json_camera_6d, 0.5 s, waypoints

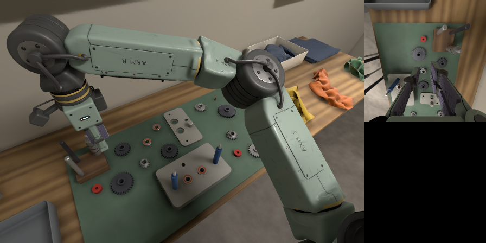R -208 47 452, 0 67 75, -54 -63 56, 25. Base. Camera 1421, 1 -66 -75
{"arm": {"position": [-0.208, 0.047, 0.452], "rotation": [-0.840, 0.405, -0.362, -0.543, -0.626, 0.560], "gripper": 0.025}, "base": [0.000, 0.000, 0.000]}

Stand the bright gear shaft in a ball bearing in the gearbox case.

{"arm": {"position": [-0.317, 0.070, 0.465], "rotation": [-0.837, 0.404, -0.368, -0.547, -0.631, 0.550], "gripper": 0.025}, "base": [0.000, 0.000, 0.000]}
